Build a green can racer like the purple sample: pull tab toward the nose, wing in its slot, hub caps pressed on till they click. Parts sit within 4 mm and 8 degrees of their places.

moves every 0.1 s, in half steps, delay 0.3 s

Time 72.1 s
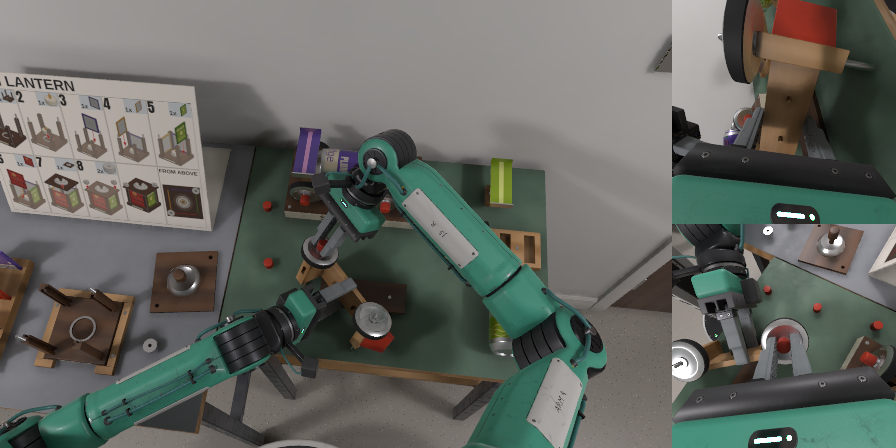C565 R478731348449578464444502583017e565704296 L490748334574543552465590475052e366732265

hold
hold
hold
R498498496500498500515
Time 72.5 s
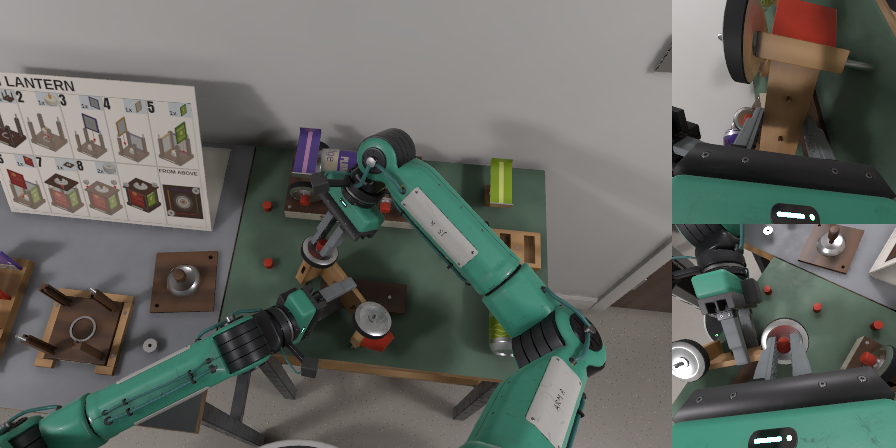C565 R478731348449578464444502583016e565704296 L490748334574543552465590475052e367732264

R498498494
R498498496498500498500
hold
R498498498
R502490500
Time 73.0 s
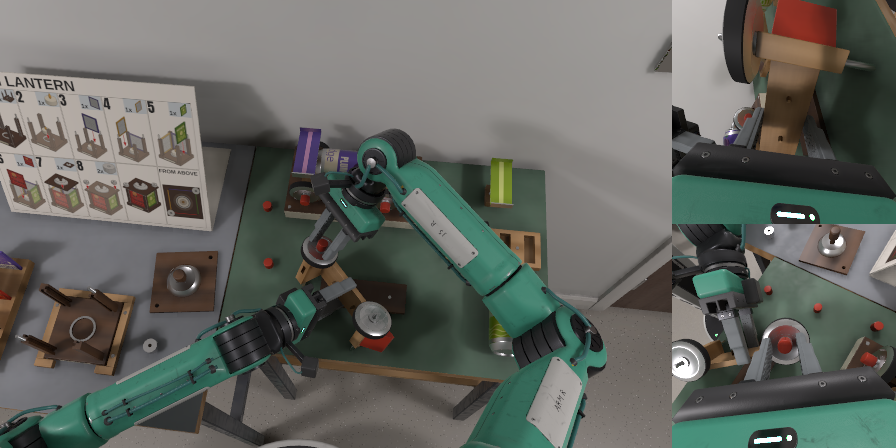C565 R478731347449578464444502583032e565704296 L490748334574543552465590475052e367732264

R506480502
R512466509500502500500
R515456515500506496500
R515454525497518488500 L498492498
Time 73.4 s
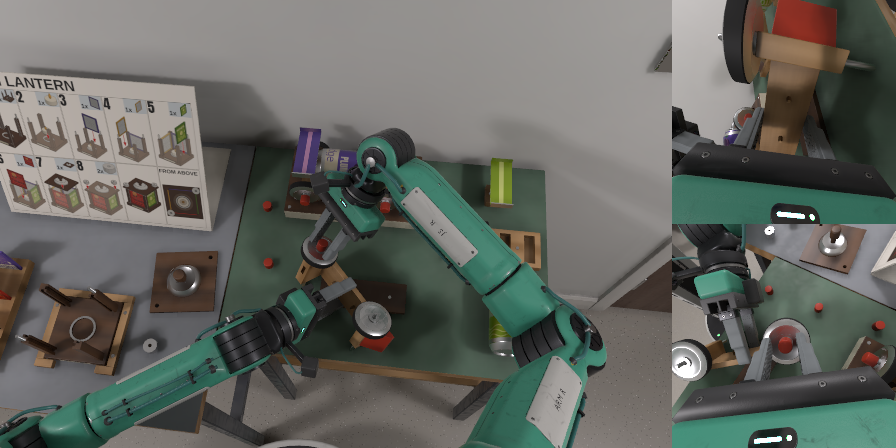C565 R479730347450578463444503583031e565704297 L490748334574543552465590475052e367732264

R508456534495532478500 L496482498
R488470539494548470500 L490466495
R466486540494560466500 L480454493
R452500539494568466500e456496534 L461450488
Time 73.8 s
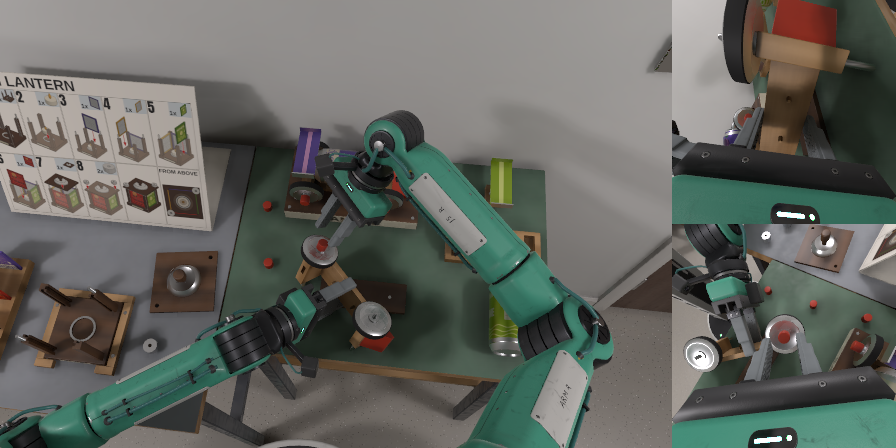C565 R482722351450580466450506586031e566700299 L490748334574543552465590475052e366732265

R446510535496572468500e448504531 L439454483
R442518533500574470500e446506527 L423456480e422472496
R444524531503574474500e445508523 L413456477e412464491
R448530529505576478500e441514519 L409458475e409460485
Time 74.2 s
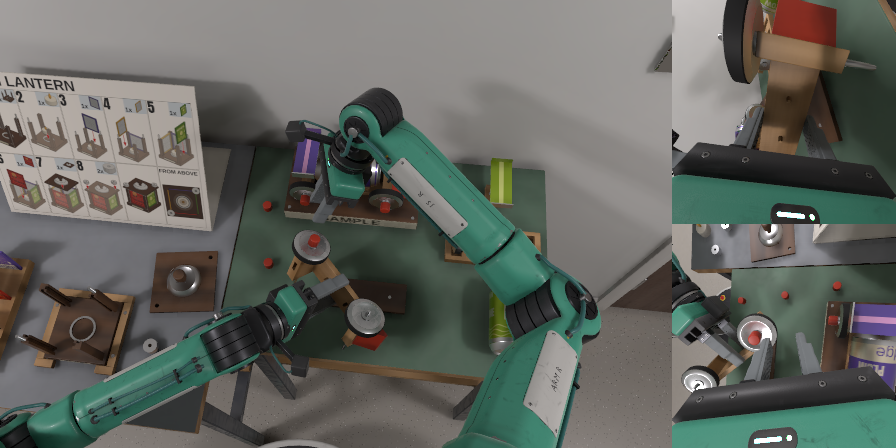C565 R476719361460590481494518598031e560696307 L486739332574543552465590475052e362730265

R450534527507578480500e439518515 L411460475
R452540527509580484500e437522509 L411458475
R456546530513580487500e434528502 L413458475
R464550528517578491500 L427466480
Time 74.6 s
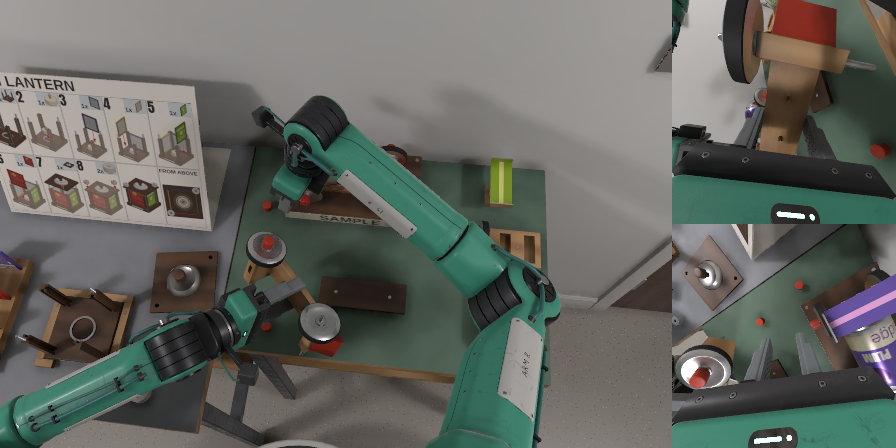C565 R464724368474596501551514585031e548698312 L467730328574543552465590475052e343723262

R471552524518576495500e450520497 L445472485
R479556523520570497500e469500508 L468482490
R485560523520564499500e479486517 L486492495
R491560522516548501500e483486513
